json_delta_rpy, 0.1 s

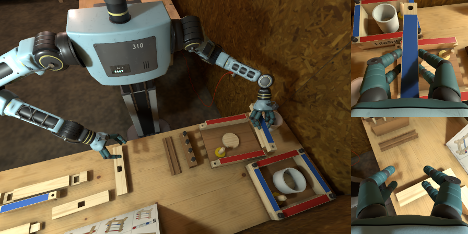R 295 -147 152, 29 64 -71, 91 -42 0, 56, tips 19 -36 131, 19 35 131, -19 35 131, -19 -36 131. L 373 562 201, 69 -12 -71, -16 -99 0, 25, tips 19 21 130, 19 -19 131, -19 -20 131, -19 21 131. Base. Camera 603 17 906, -47 17 -86, 27 96 4

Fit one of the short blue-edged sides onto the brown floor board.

{"left": {"position": {"x": -1.7, "y": 6.9, "z": -21.9}, "rotation": {"roll": 0.4, "pitch": 0.0, "yaw": 1.0}, "grip": 0.09}}
